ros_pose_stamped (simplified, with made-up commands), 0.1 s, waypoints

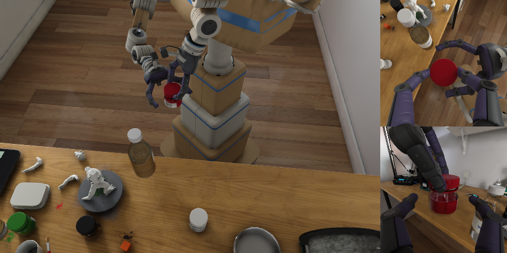R 339 108 220, 23 97 0, 97 -23 0, 102, tips 0 -60 146, 0 59 146. L 337 114 263, 38 -16 -91, -38 -92 0, 45, tips 0 31 145, 0 -30 146. Camera 682 577 882, -38 -43 -82, -74 67 0
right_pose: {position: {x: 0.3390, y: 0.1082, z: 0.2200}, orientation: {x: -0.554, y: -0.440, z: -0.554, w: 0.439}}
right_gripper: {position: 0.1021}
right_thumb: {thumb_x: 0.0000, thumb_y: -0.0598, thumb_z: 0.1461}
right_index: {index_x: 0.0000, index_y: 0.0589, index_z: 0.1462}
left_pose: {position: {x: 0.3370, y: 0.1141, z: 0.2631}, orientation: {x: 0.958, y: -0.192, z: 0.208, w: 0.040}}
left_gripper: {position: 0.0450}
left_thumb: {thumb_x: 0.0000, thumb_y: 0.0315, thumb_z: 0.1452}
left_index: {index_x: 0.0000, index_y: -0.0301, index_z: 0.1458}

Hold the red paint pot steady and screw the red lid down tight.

right_pose: {position: {x: 0.3389, y: 0.1074, z: 0.2200}, orientation: {x: -0.554, y: -0.440, z: -0.554, w: 0.439}}
right_gripper: {position: 0.1011}
right_thumb: {thumb_x: 0.0000, thumb_y: -0.0593, thumb_z: 0.1462}
right_index: {index_x: 0.0000, index_y: 0.0590, index_z: 0.1465}
left_pose: {position: {x: 0.3369, y: 0.1149, z: 0.2630}, orientation: {x: 0.959, y: -0.186, z: 0.209, w: 0.038}}
left_gripper: {position: 0.0305}
left_thumb: {thumb_x: 0.0000, thumb_y: -0.0027, thumb_z: 0.1313}
left_index: {index_x: 0.0000, index_y: 0.0193, index_z: 0.1199}
